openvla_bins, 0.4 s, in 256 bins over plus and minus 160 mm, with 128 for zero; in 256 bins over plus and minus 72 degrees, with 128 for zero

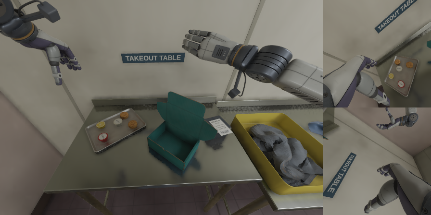R 143 -221 457, -10 -59 80, -98 -9 -19, 96, tips 15 -12 123, 21 106 124, 4 106 125, -13 107 122, -28 104 102. L -319 -117 423, 0 77 63, 4 63 -77, 96, tips 15 12 123, 21 -106 124, 4 -106 125, -13 -107 122, -28 -104 102. Camera 615, 0 -77 -64

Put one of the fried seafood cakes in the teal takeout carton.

153 145 125 85 135 155 255 128 128 128 128 128 128 128 128 128 128 128 128 128 128 128 128 128 128 128 128 128 255 128 128 128 128 128 128 128 128 128 128 128 128 128 128 128
